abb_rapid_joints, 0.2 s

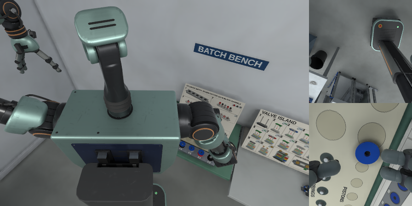R joints -3 31 80 32 -79 4, 387 -446 854, 0 1 -100, 99 -17 -1, 46, tips 0 -32 130, 12 31 131, -12 31 131. L joints 18 131 117 -46 90 -70, 339 391 1446, 0 0 -100, 0 -100 0, 126, tips 0 75 145, 12 -74 147, -12 -74 147. Torso joints 903. Base. Camera -235 -92 1882, 66 0 -75, 0 -100 1
T_ROB_R: MoveAbsJ [-3.2,31.3,80.3,32.3,-78.7,4.4], vmax, fine, tool0;
T_ROB_R: g_MoveTo 46.0;
T_ROB_R: Set_thumb [0.0,-32.1,129.7];
T_ROB_R: Set_index [11.5,31.1,130.7];
T_ROB_R: Set_middle [-11.5,31.0,130.9];
T_ROB_L: MoveAbsJ [18.1,131.2,116.9,-45.6,89.7,-70.1], vmax, fine, tool0;
T_ROB_L: g_MoveTo 126.1;
T_ROB_L: Set_thumb [0.0,75.2,145.4];
T_ROB_L: Set_index [11.5,-74.1,146.5];
T_ROB_L: Set_middle [-11.5,-74.1,146.5];
Set_torso [902.5];
Set_base [0.0,0.0,0.0];

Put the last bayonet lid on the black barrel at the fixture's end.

T_ROB_R: MoveAbsJ [-1.0,30.6,76.1,31.6,-76.7,-4.1], vmax, fine, tool0;
T_ROB_R: Set_thumb [0.0,-32.7,129.8];
T_ROB_R: Set_index [11.5,31.1,130.6];
T_ROB_R: Set_middle [-11.5,30.7,130.7];
T_ROB_L: MoveAbsJ [18.3,131.1,117.0,-45.7,89.8,-70.0], vmax, fine, tool0;
Set_base [0.0,0.1,0.0];
